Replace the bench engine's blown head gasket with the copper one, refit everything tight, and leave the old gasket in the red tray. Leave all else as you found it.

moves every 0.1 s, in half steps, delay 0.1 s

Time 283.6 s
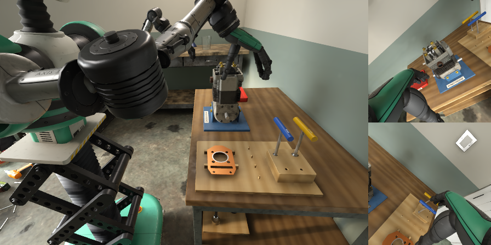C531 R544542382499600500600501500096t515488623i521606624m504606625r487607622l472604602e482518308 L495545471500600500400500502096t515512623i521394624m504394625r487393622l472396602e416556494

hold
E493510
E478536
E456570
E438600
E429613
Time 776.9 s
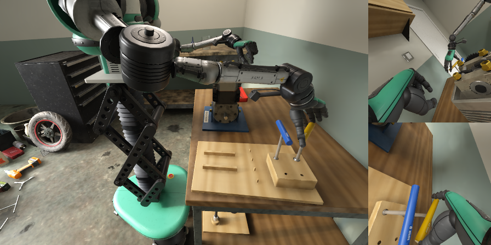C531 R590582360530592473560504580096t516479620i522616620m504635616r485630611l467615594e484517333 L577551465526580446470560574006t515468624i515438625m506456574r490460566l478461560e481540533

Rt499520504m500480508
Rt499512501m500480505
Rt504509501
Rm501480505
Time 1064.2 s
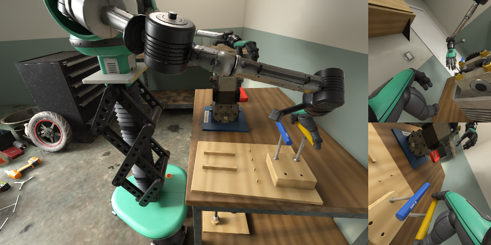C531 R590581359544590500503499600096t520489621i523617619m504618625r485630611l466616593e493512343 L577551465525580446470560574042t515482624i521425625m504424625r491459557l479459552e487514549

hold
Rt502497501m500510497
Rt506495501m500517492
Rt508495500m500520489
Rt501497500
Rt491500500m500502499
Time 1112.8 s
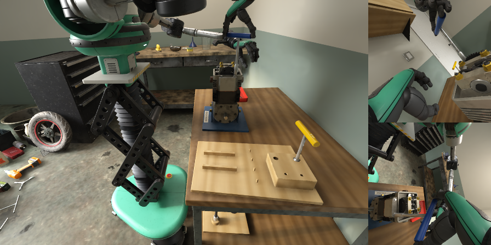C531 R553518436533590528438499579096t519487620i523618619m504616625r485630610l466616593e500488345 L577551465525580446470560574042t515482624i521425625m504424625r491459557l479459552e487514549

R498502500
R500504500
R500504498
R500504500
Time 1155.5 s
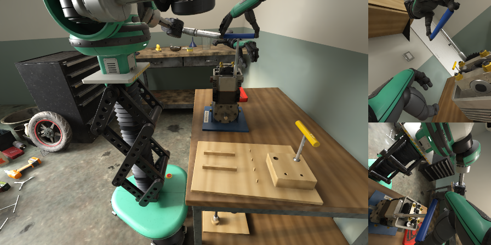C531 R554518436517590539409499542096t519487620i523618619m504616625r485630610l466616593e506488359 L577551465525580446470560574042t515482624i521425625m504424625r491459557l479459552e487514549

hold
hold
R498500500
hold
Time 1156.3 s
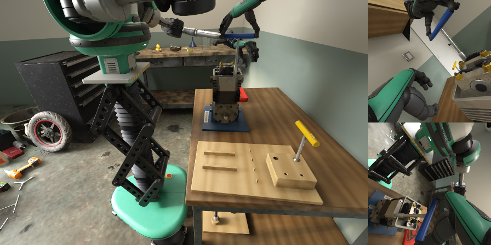C531 R554519436517590539409498542096t518487620i523618619m504616625r485630610l466616593e506488359 L577551465525580446470560574042t515482624i521425625m504424625r491459557l479459552e487514549

hold
R500504500
hold
hold
R500504500500510500500
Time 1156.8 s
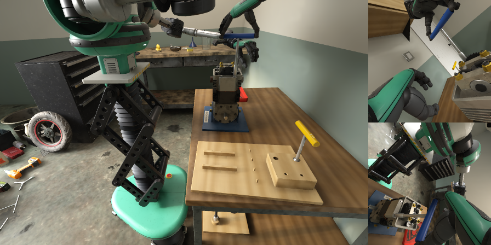C531 R554519436517590539409499542096t518487620i523618619m504616625r485630610l466616593e506488359 L577551465525580446470560574042t515482624i521425625m504424625r491459557l479459552e487514549

R500504500500520500500
R500504498500526500500e490498471
R500504498500528500500
R500504498500526500500
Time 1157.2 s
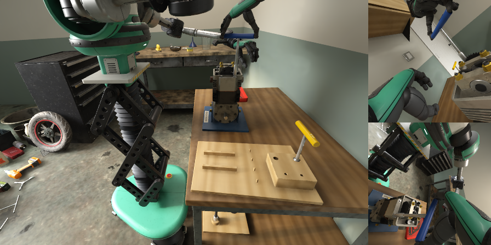C531 R554519436523590536417499556096t518487620i523618619m504616624r485630610l466616593e504488354 L577551465525580446470560574042t515482624i521425625m504424625r491459557l479459552e487514549

R500504498500522500500
R500504500500514500500
hold
hold
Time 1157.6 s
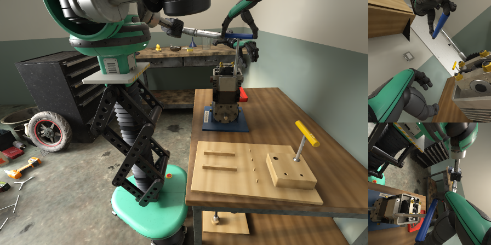C531 R553519436526590534423498564096t518487620i523618619m504616625r485630610l466616593e503488351 L577551465525580446470560574042t515482624i521425625m504424625r491459557l479459552e487514549

hold
R502492498
R502480498
R502480500
hold
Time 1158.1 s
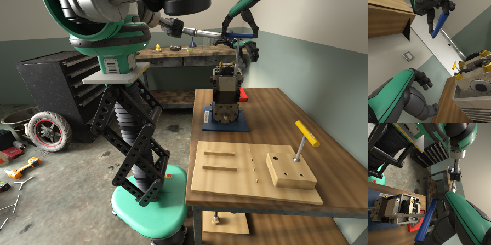C531 R554517436526590534423498564096t519487620i523618619m504616625r485630610l466616593e503488351 L577551465525580446470560574042t515482624i521425625m504424625r491459557l479459552e487514549

hold
hold
R498496500500510500500
R498494500500520498500
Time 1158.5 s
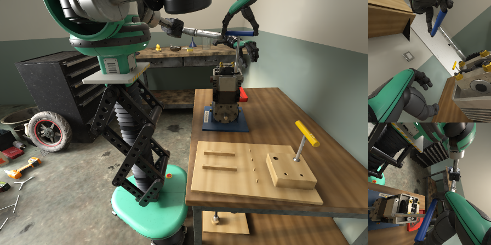C531 R554516436526590534423498564096t519487620i523618619m504616625r485630610l466616593e503487351 L577551465525580446470560574042t515482624i521425625m504424625r491459557l479459552e487514549

R496492498500524498500
R496492498500522498500e488488479
R498494500500514500500
R498496500
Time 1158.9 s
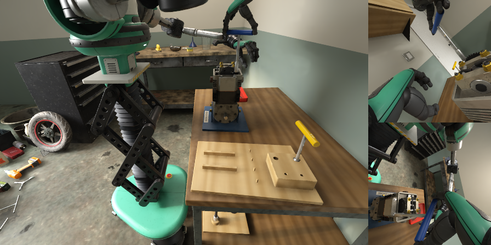C531 R554515436532590529435499576096t519487620i523618619m504616625r485630610l466616593e500485346 L577551465525580446470560574042t515482624i521425625m504424625r491459557l479459552e487514549

hold
hold
hold
R496502500500498500500
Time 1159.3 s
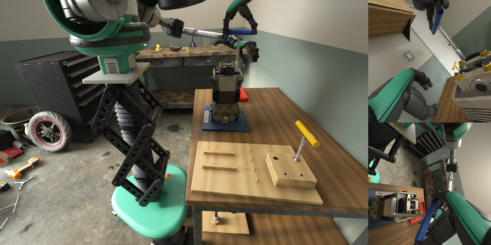C531 R554515436532590529435499576096t519487620i523618619m504616625r485630610l466616593e500485346 L577551465525580446470560574042t515482624i521425625m504424625r491459557l479459552e487514549

R494508502502496500500
R496512502
R498514502
R500510500
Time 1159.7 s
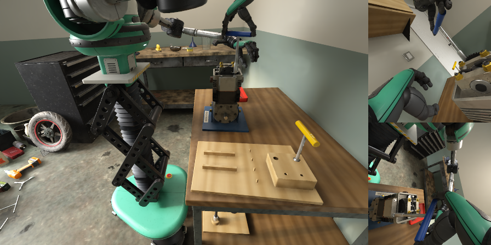C531 R553517436532590530434498575096t519487620i523618619m504616625r485630610l466616593e500487346 L577551465525580446470560574042t515482624i521425625m504424625r491459557l479459552e487514549

hold
hold
hold
R500498500498502500500
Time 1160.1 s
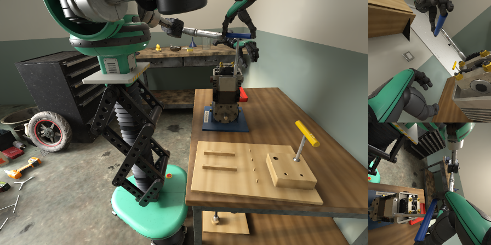C531 R553518436532590530434498575096t519487620i523618619m504616625r485630610l466616593e500487346 L577551465525580446470560574042t515482624i521425625m504424625r491459557l479459552e487514549

hold
R500500502
R500504500
hold
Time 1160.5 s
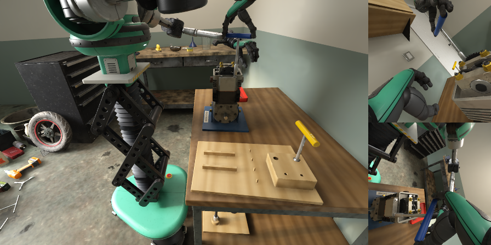C531 R553518436532590529434499575096t519487620i523618619m504616625r485630610l466616593e500487346 L577551465525580446470560574042t515482624i521425625m504424625r491459557l479459552e487514549

R498504498
R498504500500500502500
hold
hold
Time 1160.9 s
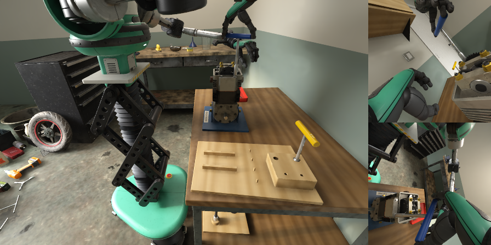C531 R553519436531590529434499575096t518487620i523618619m504616625r485630610l466616593e500487346 L577551465525580446470560574042t515482624i521425625m504424625r491459557l479459552e487514549

R500498500
R500494500
R498492500
R498494500
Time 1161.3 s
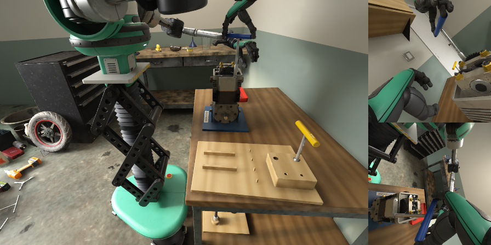C531 R553518436531591529434498575096t519487620i523618619m504616625r485630610l466616593e500487346 L577551465525580446470560574042t515482624i521425625m504424625r491459557l479459552e487514549

hold
R498500500
R500502500
R500504500
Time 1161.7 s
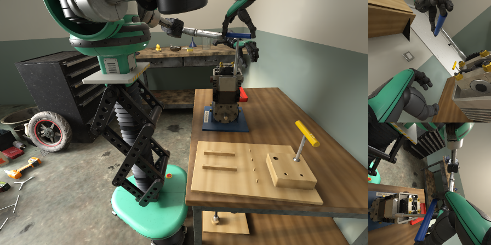C531 R553518436531591529434498575096t519487620i523618619m504616625r485630610l466616593e500487346 L577551465525580446470560574042t515482624i521425625m504424625r491459557l479459552e487514549

R500504500
R498504500
hold
hold
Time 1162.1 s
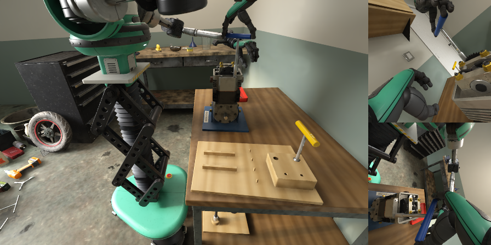C531 R553519436531590529434499575096t518487620i523618619m504616625r485630610l466616593e500488346 L577551465525580446470560574042t515482624i521425625m504424625r491459557l479459552e487514549

hold
R500504500500510500500
R500504500500520500500
R498504500500528500500e488490481
R498504498500528500500
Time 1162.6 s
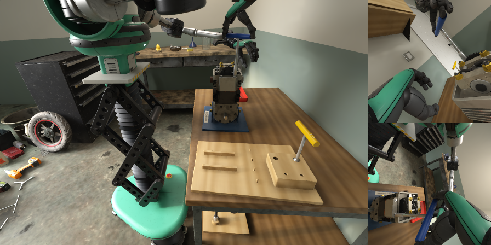C531 R553519436534590526441499581096t518487620i523618619m504616625r485630610l466616593e499487344 L577551465525580446470560574042t515482624i521425625m504424625r491459557l479459552e487514549

R498504500500526500500
R500502500500522500500
R500502500500514500500
hold
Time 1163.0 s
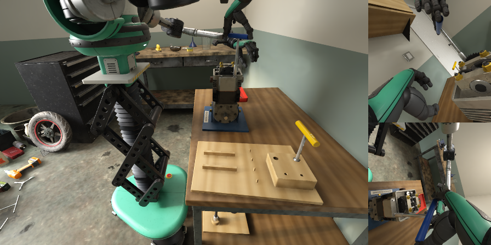C531 R553519436537590521454499589096t518487620i523618619m504616625r485630610l466616593e497486341 L577551465525580446470560574042t515482624i521425625m504424625r491459557l479459552e487514549

hold
R502490500
R502480500
R502480500
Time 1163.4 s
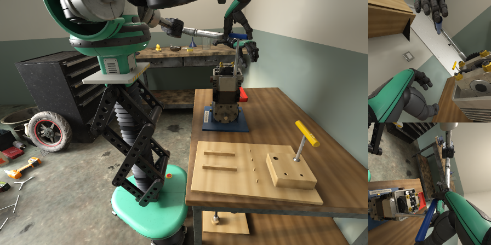C531 R553518436538590520456499590096t519487620i523618619m504616625r485630610l466616593e497485341 L577551465525580446470560574042t515482624i521425625m504424625r491459557l479459552e487514549

hold
hold
hold
R498494500500486500500
